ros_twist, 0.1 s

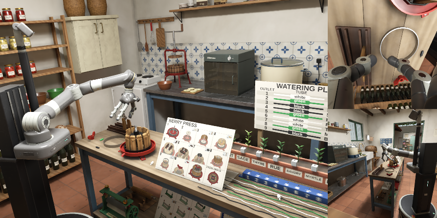R 427 470 180, -14 -7 -99, -44 -89 12, 22, tips 0 -24 175, 30 120 162, 0 21 178, -30 125 157. Base. Camera 1148 -1281 799, -24 92 -30, 97 23 -8

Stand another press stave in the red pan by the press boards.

twist: {linear: {x: -0.073, y: 0.197, z: -0.022}, angular: {x: -0.18, y: -0.20, z: -0.04}}
gripper: {position: 0.022}
thumb: {thumb_x: 0.000, thumb_y: 0.000, thumb_z: 0.000}
index: {index_x: 0.000, index_y: -0.013, index_z: 0.011}
middle: {middle_x: 0.000, middle_y: 0.000, middle_z: 0.000}
ring: {ring_x: 0.000, ring_y: 0.000, ring_z: 0.000}
cmd_vel: {linear: {x: 0.000, y: 0.000}, angular: {z: 0.00}}
